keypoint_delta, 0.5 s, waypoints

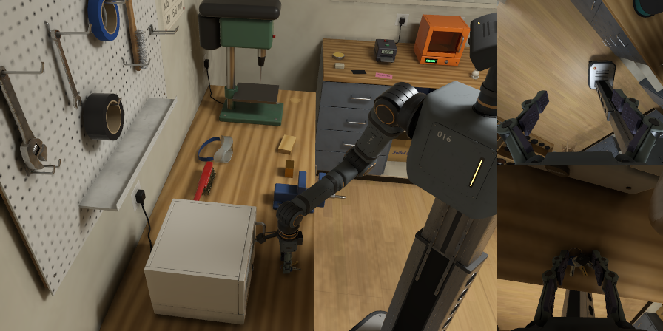R 134 1126 908, 0 100 0, -6 0 100, 42. L 487 634 360, 0 100 0, -61 0 79, 106. Camera 1146, 1 62 79, 100 -1 0

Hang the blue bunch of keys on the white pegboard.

R502478499496499510498499491 L499500500
